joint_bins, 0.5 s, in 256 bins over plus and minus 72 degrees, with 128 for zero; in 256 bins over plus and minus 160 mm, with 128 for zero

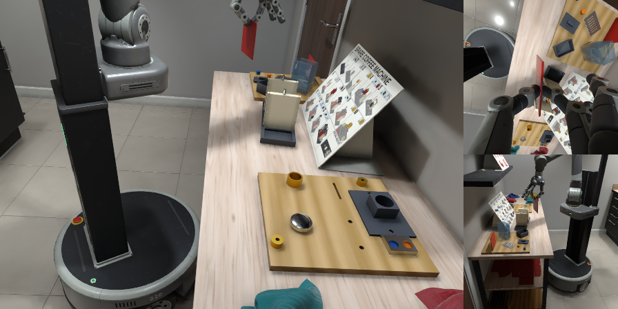R joints -43 -9 -43 117 -31 75 -3, 465 -44 1114, 11 -5 -99, 97 -23 12, 0, tips 0 -11 175, 30 95 176, 0 9 178, -30 102 174. Torso joints 717. Base. Camera -188 -994 1329, 46 69 -55, 86 -51 8

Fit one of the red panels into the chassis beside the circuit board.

145 140 111 121 138 124 124 0 128 128 128 128 128 128 128 128 128 128 128 128 128 128 128 128
